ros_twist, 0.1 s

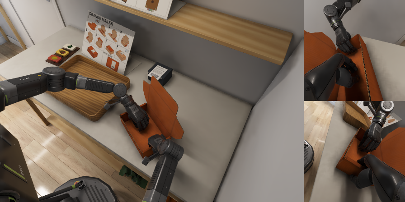R 512 -124 19, 0 -1 -100, 16 99 -1, 5, tips 16 39 122, 21 58 124, 4 60 124, -12 62 120, -28 61 109. L 525 29 21, 3 -20 -98, -12 97 -21, 14, tips 15 -32 124, 21 -61 126, 4 -62 125, -13 -62 121, -28 -64 109. Base. Camera 268 -421 894, 38 49 -78, 80 -60 1

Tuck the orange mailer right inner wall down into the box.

right_twist: {linear: {x: 0.000, y: 0.000, z: 0.000}, angular: {x: 0.00, y: 0.00, z: 0.00}}
right_gripper: {position: 0.000}
right_thumb: {thumb_x: -0.021, thumb_y: -0.054, thumb_z: 0.039}
right_index: {index_x: 0.006, index_y: 0.054, index_z: 0.029}
right_middle: {middle_x: -0.003, middle_y: 0.012, middle_z: 0.010}
right_ring: {ring_x: 0.000, ring_y: 0.000, ring_z: 0.000}
right_little: {little_x: 0.000, little_y: 0.000, little_z: 0.000}
left_twist: {linear: {x: 0.006, y: -0.001, z: 0.102}, angular: {x: 0.00, y: 0.00, z: 0.00}}
left_gripper: {position: 0.029}
left_thumb: {thumb_x: -0.007, thumb_y: 0.027, thumb_z: 0.001}
left_index: {index_x: 0.001, index_y: -0.026, index_z: -0.002}
left_middle: {middle_x: 0.000, middle_y: -0.036, middle_z: 0.009}
left_ring: {ring_x: 0.000, ring_y: -0.023, ring_z: 0.000}
left_little: {little_x: 0.000, little_y: -0.014, little_z: 0.000}
cmd_vel: {linear: {x: 0.000, y: 0.000}, angular: {z: 0.00}}
